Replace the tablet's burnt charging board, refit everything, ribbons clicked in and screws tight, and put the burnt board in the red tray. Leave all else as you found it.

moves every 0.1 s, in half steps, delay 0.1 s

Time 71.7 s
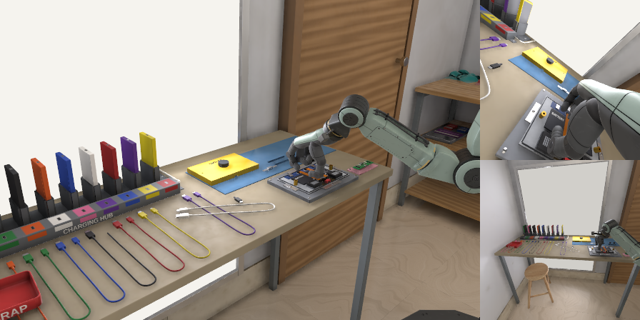C523 R551633545497600503435496576021t522528629i523585630m508552589r487548579e654611506

R520516477
R508520489
R503522496
R500518500
R498512501
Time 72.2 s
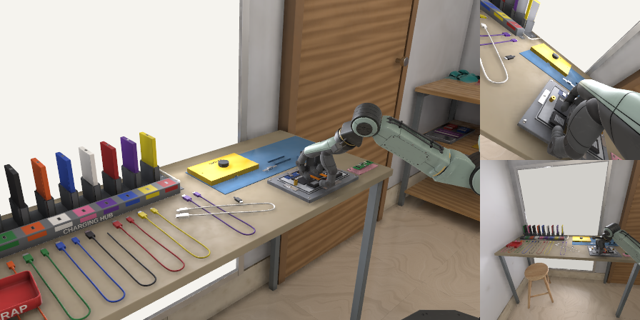C523 R558638537498600502434497575021t522528629i523585630m508552589r487548579e662612504

hold
hold
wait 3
Rt500504500i500497500
Rt500505500i500495500
Ri500495500
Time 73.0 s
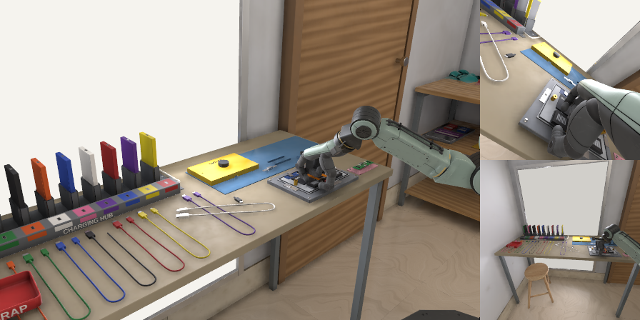C523 R557639537498600502434497575018t522530629i523583630m508552589r487548579e662612504

Ri500495500
Rt500502500i500495500
Rt500499500i500499500
Rt500500499i500498499
Rt501503498i501496498m500500497r500500497
